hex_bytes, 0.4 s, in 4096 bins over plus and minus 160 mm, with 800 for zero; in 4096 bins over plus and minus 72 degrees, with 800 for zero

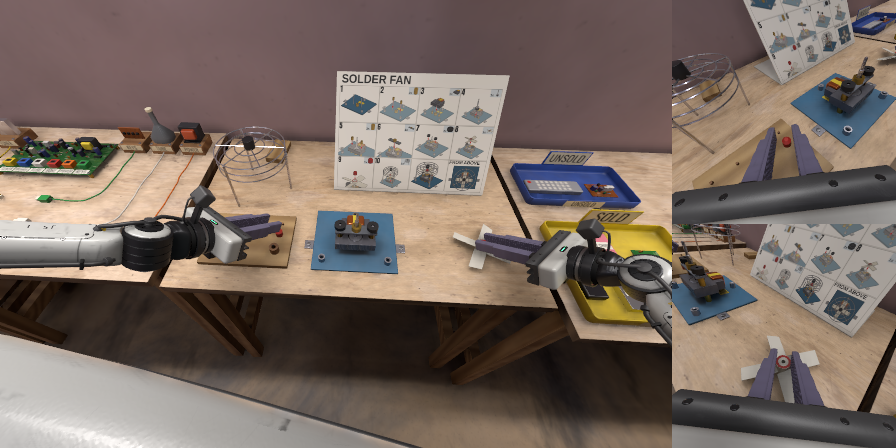R 350 527 369, -50 56 66, 80 0 60, 23. L -151 488 394, 49 59 64, 79 0 -61, 27. Base. Head 13 51. Camera 561, 0 78 63, 100 0 0

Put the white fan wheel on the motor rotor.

AD06018A38907FE79ADC2800800800800800800CA6800800800800800
